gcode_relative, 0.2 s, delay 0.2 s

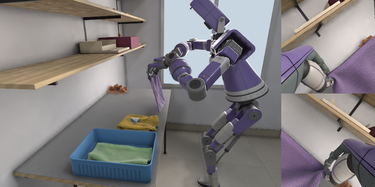R 531 -143 276, 42 11 -90, 87 24 44, 0, tips 15 41 123, 23 55 125, 7 45 62, -10 43 56. L 530 85 277, 42 -12 -90, -86 25 -43, 0, tips 15 -40 123, 17 -55 124, 6 -45 63, -10 -43 56. Base. Camera 321 1302 569, 21 -92 -32, -98 -21 -3

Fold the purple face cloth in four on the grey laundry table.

T2 G91 G1 X0.0 Y0.0 Z0.0 A0.0 B0.0 C0.0 S0.3
